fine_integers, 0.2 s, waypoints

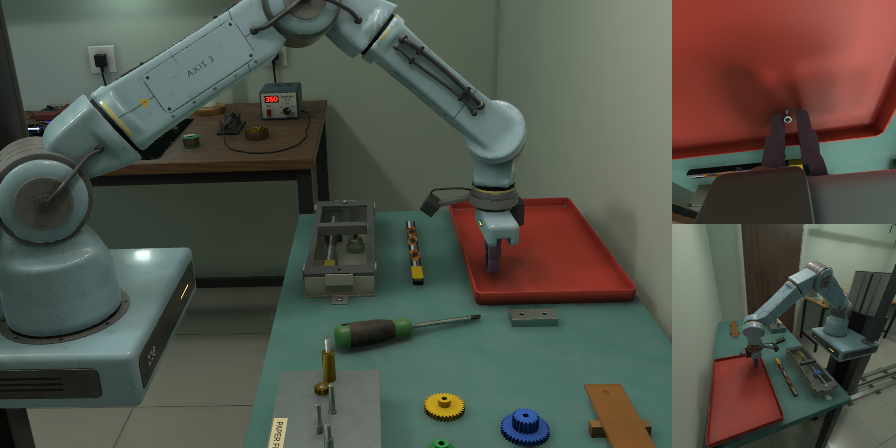R 650 163 24, 0 -1 -100, 5 -100 1, 13. Base. Camera 481 -853 498, -6 93 -37, 100 4 -5
64982,16292,2414,31329,707,-1,1314,0,0,0

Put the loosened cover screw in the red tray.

64993,16291,2335,31335,717,21,1778,2,0,0
